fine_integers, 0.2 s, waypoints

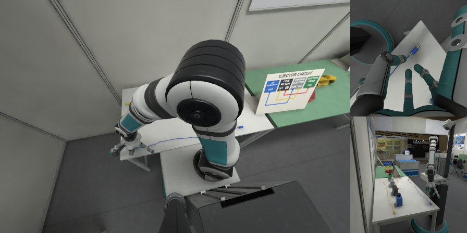R 257 370 89, 0 17 -98, 99 -16 -3, 26, tips 0 -22 146, 113 -37 129, 13 17 147, -13 17 147, -111 -36 131. Base. Camera 6 174 776, 50 -11 -86, -21 -98 0
25730,37007,8940,-22943,-19397,-1743,2631,0,-2159,14626,11274,-3665,12899,1261,1677,14678,-1251,1673,14657,-11128,-3612,13066,0,0,0

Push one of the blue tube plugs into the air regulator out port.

25534,37049,5140,-22247,-20380,-1964,2658,0,-2109,14632,11309,-3712,12949,1317,1712,14637,-1300,1679,14643,-11355,-3692,12831,-13,-4,0
